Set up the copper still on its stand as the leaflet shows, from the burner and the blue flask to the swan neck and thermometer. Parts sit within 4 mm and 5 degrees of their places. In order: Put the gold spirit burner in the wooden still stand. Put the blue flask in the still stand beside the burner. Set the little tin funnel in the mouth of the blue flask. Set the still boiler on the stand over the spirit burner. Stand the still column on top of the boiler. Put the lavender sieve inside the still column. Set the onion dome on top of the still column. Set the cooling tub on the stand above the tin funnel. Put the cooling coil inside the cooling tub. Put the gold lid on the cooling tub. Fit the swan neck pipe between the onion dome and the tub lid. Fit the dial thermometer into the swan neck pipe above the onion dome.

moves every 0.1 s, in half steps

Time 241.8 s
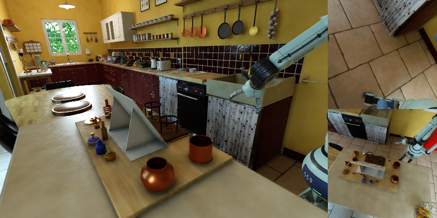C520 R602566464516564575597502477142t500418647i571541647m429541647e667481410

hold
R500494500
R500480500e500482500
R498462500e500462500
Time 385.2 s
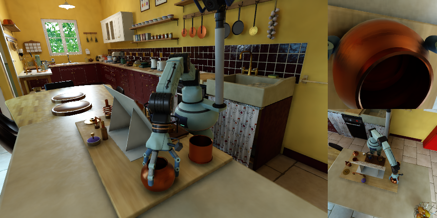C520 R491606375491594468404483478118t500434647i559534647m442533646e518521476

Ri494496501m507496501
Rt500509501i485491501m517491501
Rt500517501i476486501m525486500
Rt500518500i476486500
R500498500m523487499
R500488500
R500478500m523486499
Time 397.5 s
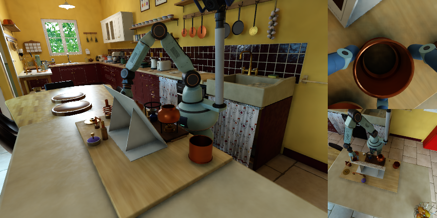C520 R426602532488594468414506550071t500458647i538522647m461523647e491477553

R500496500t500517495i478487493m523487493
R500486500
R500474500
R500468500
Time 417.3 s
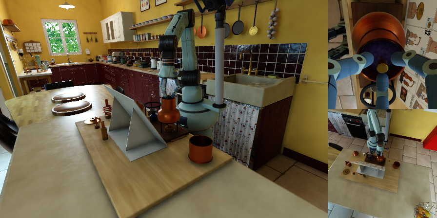C520 R502559466496600494401495489028t500478647i519511646m481511646e532463546

R500462500t500495500i504503500m496503500
R500446502500502498500
R497444505500504498500
R484464521500514498500
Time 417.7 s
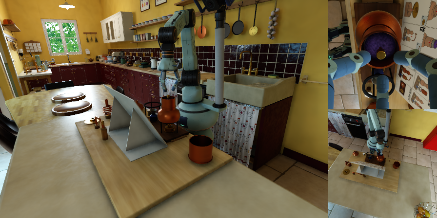C520 R501549467496600494401496491037t500473647i523513646m478513646e534462549

R472486538500526498500
R462500552500534498500
R459506556498536500500
R459506556498536500500
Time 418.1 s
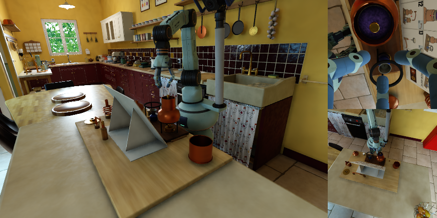C520 R494548477496600494401497514038t500473647i523513646m477514646e536461555

R460506554500536500500
R460508554500536498500
R460510554498536500500
R459512556498538500500
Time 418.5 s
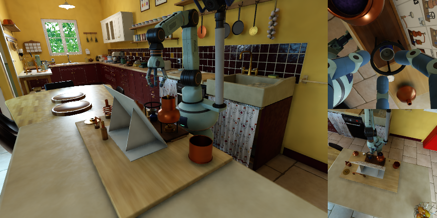C520 R485549489496600493408499540038t500473647i523514646m477514646e539461559

R459512556500538500500
R462512554500536500500
R463514557498536500500
R463516557498536500500
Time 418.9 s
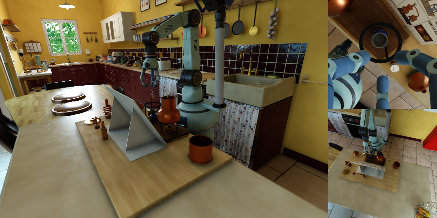C520 R476552501495600493423501564038t500473647i523514646m477514646e541461560

R463516557500536500500
R465518555500536502500
R465520555498536501500
R467522558498538500500
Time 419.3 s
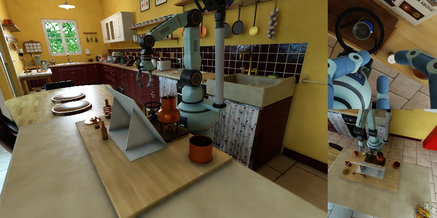C520 R468556513493600493444502582038t500473647i523514646m477514646e542461559

R467522558500536502500
R469522556500536502500
R469522556500536502500
R469524556500538502500
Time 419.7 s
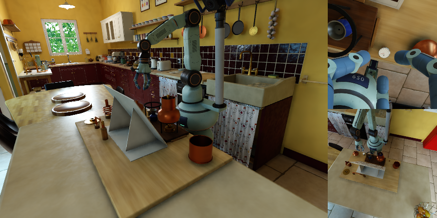C520 R461561526491599493468504595038t500473647i523514646m477514646e541461557

R469526556500538502500
R469528556498536501500
R470528554498536501500
R470530554500536502500
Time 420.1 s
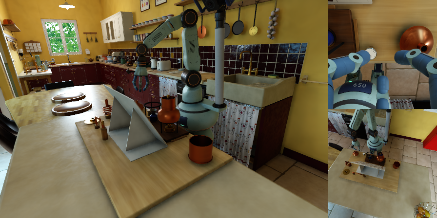C520 R454567538489599494496506600038t500473647i523514646m477514646e536461555

R470532552500536502500
R473536551500538502500
R473538549500536502500
R476540546500534502500
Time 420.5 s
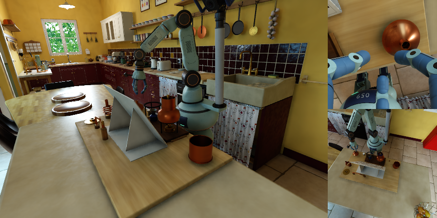C520 R448575550487599496523507597038t500473647i523514646m477514646e528462555

R480540540501532502500
R483536533501528502500
R487530526500522502500
R489524518500518502500
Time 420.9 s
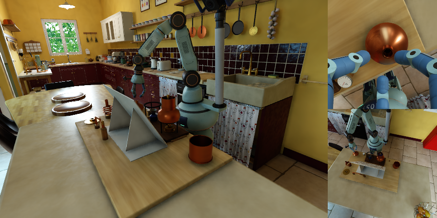C520 R444583557485599499543508590038t500473647i523514646m477514646e520464555

R493518513501514502500
R497512505
hold
hold
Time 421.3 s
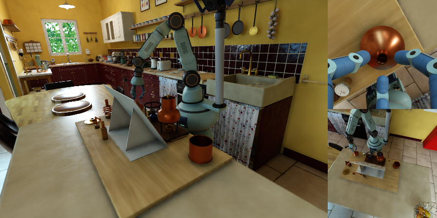C520 R443585559484599500548508587038t500473647i523514646m477514646e518464556

hold
R502516500
R502532500
R500538500
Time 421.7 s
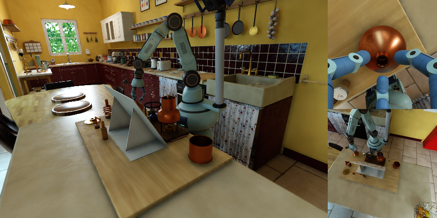C520 R443590559484599500548508587038t500473647i523514646m477514646e515465556

R500530500
R500518500
hold
hold
Rt500505500i497498500m504497500
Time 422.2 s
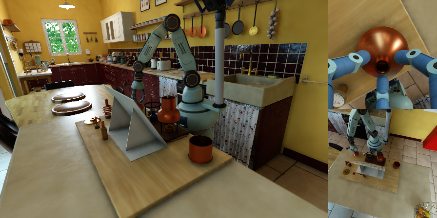C520 R443593559484599500548508587038t500473647i523514646m477514646e512466556

hold
Rt500505500i497498500
Rt500505500i497498500m504498500
Rt500505500i497498500m504498500
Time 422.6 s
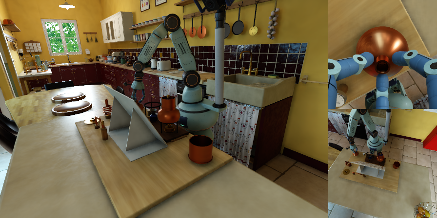C520 R443593559484599500548508587028t500479647i520512646m481511646e512466556

Rt500505500i497498500m504498500
Rt500505500i496498500m504498500
Rt500505500m504498500
Rt500500499i496498500m504497500
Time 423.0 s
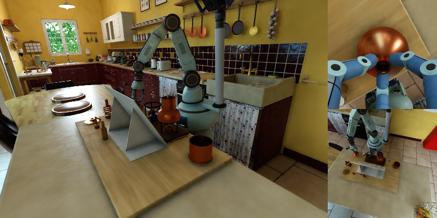C520 R443593559484599500548508587018t500484647i516510646m485509647e512466556

Rt500501499i500500501m501499500
Rt500506497i494496497m506496496
Rt500512495i488493493m512493493
R500498500t500515493i484491490m516491490
R500488500m515491491
R500478500t500511495i487492493m513492493
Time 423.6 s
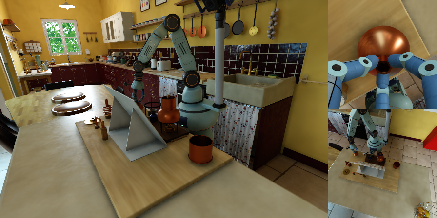C520 R443592559484599500548508587015t500486646i515509646m487508646e513466556

R500472500t500508496i490494495m511494494
R500470500
R500470500
R500474500t500510495i488492493m512493493
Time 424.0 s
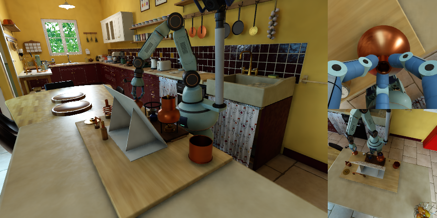C520 R443586559484599500548508587016t500485646i515509646m487508646e517465556

R500484500t500511495i487491492m514492492
Rt500513494i485490491m515491491
hold
Ri485491492
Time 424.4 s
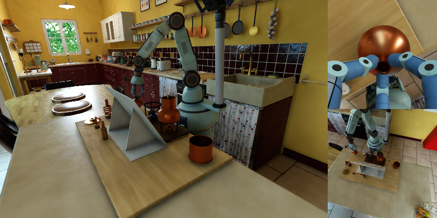C520 R443584559484599500548508587015t500486646i515508646m487508646e519464556

R500496498t500512494
R504484491
R509470482
R517458467
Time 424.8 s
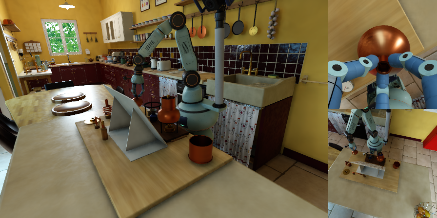C520 R444581557484599500548508587015t500486646i515508646m487508646e522463555

R522448452
R528442439498492500500
R529440433499484498500
R532440430499476498500
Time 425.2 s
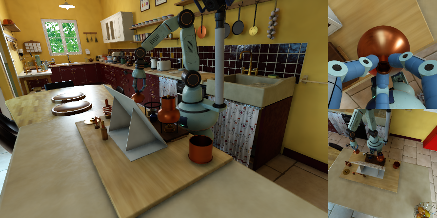C520 R450569544484599499543508590015t500486646i515509646m487508646e533461555

R532440430499472498500
R535440428499472498500
R537440427499472498500
R538444429499470498500
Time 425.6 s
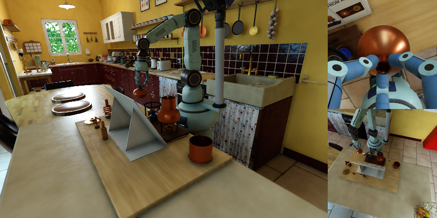C520 R457556529486599496524507597015t500486646i515508646m487508646e543461558

R538446429499470498500
R541448428499472498500
R545448429499470498500
R549450430499470498500
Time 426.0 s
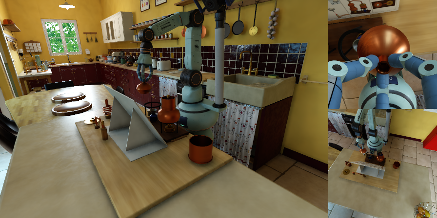C520 R467545513488599493503507600015t500486646i515509646m487508646e547461562

R551452428499470498500
R552456426499470498500
R551458428499472498500
R554464427499472498500
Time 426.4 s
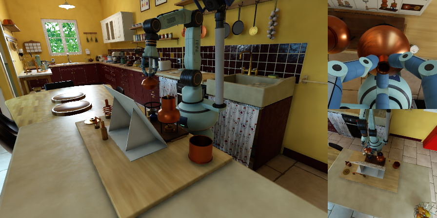C520 R478535498490599491481507598015t500486646i515508646m487508646e546461565

R558470424499470498500
R559478422499470498500
R559486422499470498500i484491491m516492491
R557498422499472498500
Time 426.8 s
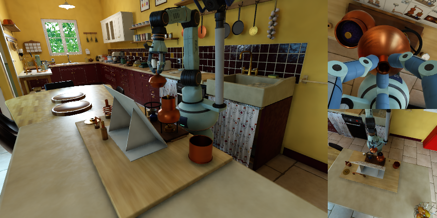C520 R491530481493599489461507592015t500486646i515509646m487508646e541461563

R554508427501474496500
R544520439500476498500
R535526453499480498500
R522530470499486498500
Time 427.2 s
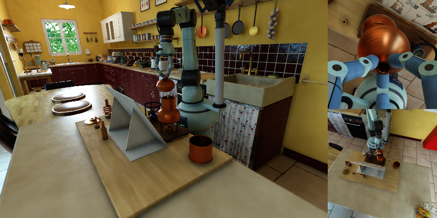C520 R501533468496599489446507584015t500486646i515509646m487508646e536461556

R512530485499488498500
R505518495
hold
R500498500
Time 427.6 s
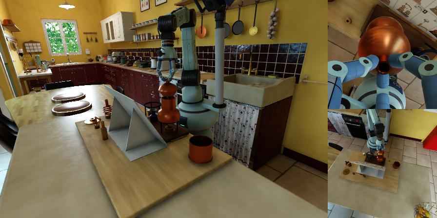C520 R502538466498599488441508581015t500486646i515509646m487508646e536461554

hold
R500500500
R500510500
R500518500
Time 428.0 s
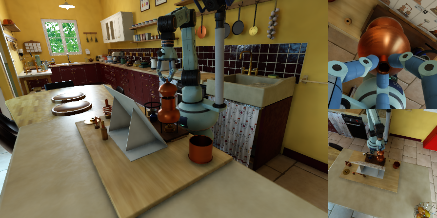C520 R502538466498599488441508581015t500486646i515509646m487508646e536461554

R500518500502500500500
R500514500
R500512500
R500510500
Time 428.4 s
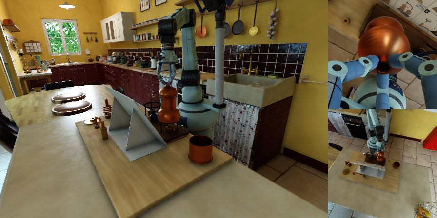C520 R502542466498599489441507581015t500486646i515509646m487508646e535461552

R500510500
R500510500
R500506500
hold
R500502500
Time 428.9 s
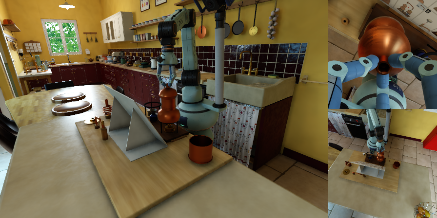C520 R502544466497599489441508581015t500486646i515509646m487508646e535461552

hold
R500504500t500508496i488493493m512493493
Rt500503499i496498498m504498498
Rt500499500i501501500m499501500
Rt500497500i503502500m497502500
Rt500495500i504502500m496503500
Rt500490500i507504500m492504500
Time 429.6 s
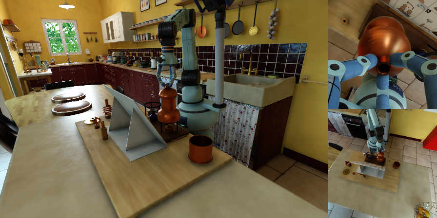C520 R502544466497599489441507581022t500483646i519511646m484510646e535461552

Rt500492500i504502500m494503501
Ri501501501
hold
hold
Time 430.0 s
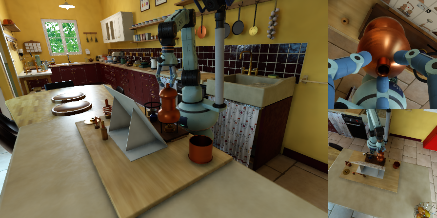C520 R502544466497599489441507581034t500475646i522513647m479513646e535461552

R500482500
R500462500t500494500i505503500m494503500
R502446500t500482500i516509499m484509500
R506446493t500472500i525515499m475514500
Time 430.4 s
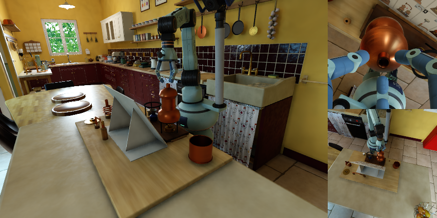C520 R502537466497599489441508581046t500468647i526515647m474515647e536461553

R522474470t500465500i532518500m469518500
R538510446i525514500m475514500
R550532432498496501500t500485499
R553542429493492502500
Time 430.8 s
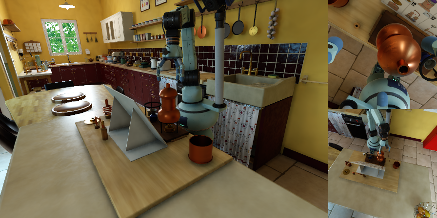C520 R510537456497599488440507580115t500434647i557533647m443533647e534462547

R552548435491488502500t500498500
R551554439491486504500
R548560442489486503500
R545566445489486503500
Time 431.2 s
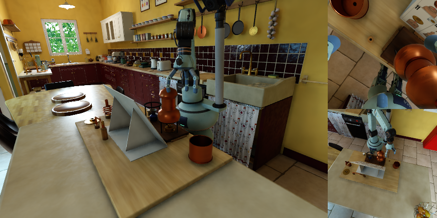C520 R521548442496598482433510573119t500432647i559534647m441534647e534464537

R538568446489486503500
R535570443489484503500
R531568436487484503500
R525564432487486503500
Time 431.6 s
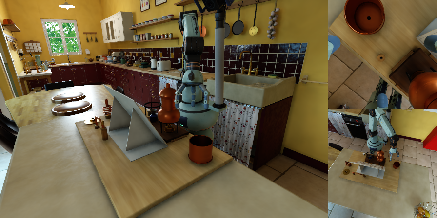C520 R529563429495596474425514564119t500432647i559534647m441534647e535468525

R521556431489486501500
R519552433489486501500
R513546439489488501500
R510540451491490502500
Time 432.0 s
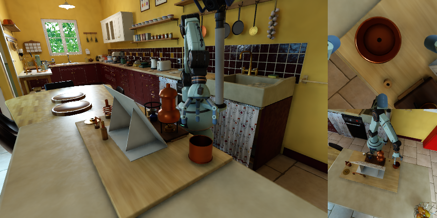C520 R533575415497594467419517556119t500432647i559534647m441534647e535474512

R507532465492492500500
R506524477494494500500
R503514488
hold
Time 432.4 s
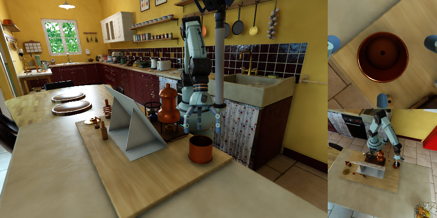C520 R535580409498593464416518551119t500432647i559534647m441534647e536477507

hold
hold
hold
R499518498
R499534498
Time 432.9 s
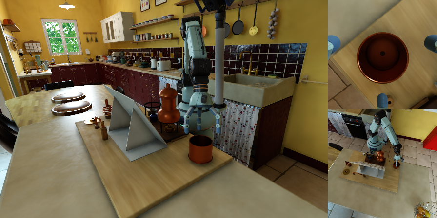C520 R534581409498593463416518551119t500432647i559534647m441534647e535478507

R499546498
R499548498
R498546500
R500538500
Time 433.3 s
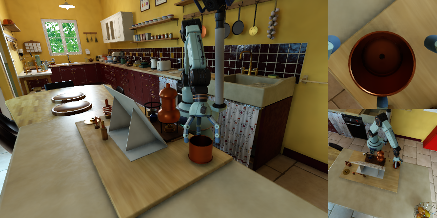C520 R534591408498593463416518551119t500432647i559534647m441534647e535481502

R500530500
R500526500
R500514500
hold
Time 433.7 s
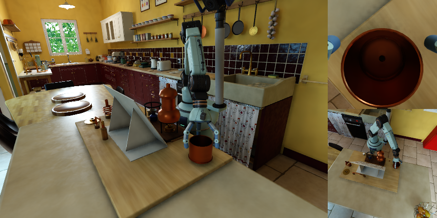C520 R534597408498593463416518551119t500432647i559534647m441534647e535483499

hold
Rt500507500i496498500m503498500
R500502500
Rt500505500m503498500
Ri496498500m503498500
Ri496498500m504498500
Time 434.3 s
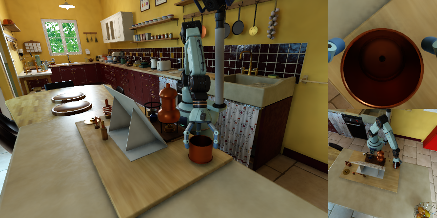C520 R534597408498593463416518551110t500438647i555532647m444532647e535484499

Rt500501500i496498500
Rt500502500i496498500m504498500
Rt500503500i496498500m504498500
Rt500503500i496498500
Rt500503500i496498500m504498500
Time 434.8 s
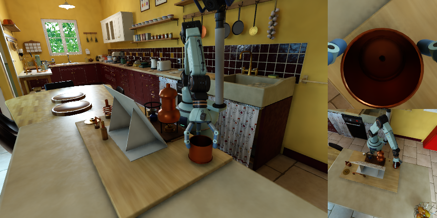C520 R534597408498593463416518551100t500441647i549528647m449529647e535484499

Rt500503500i496498500m499500500
Rt500503500i501500500m499501500
Rt500499500i498499500m502499500
Rt500506500i490494500m511494500
Rt500513500i481489498m520489499
Rt500517499i476486496m524486497
R500498500i477487496m523487497
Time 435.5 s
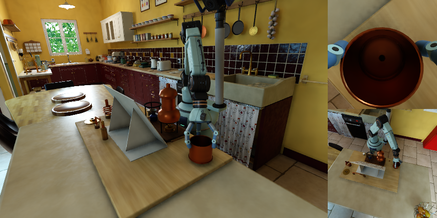C520 R534597408498593464416518552093t500445647i547526647m452527647e535484499

R500488500
R500478500
R500470500
R500468500m521491497
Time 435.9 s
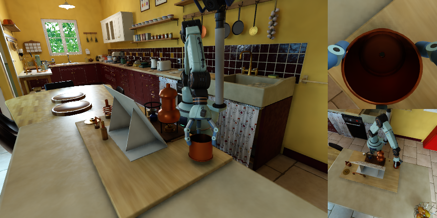C520 R534593408498593464416518551091t500446647i546527647m453526647e535482501

R500466500
R500472500
R500482502
hold
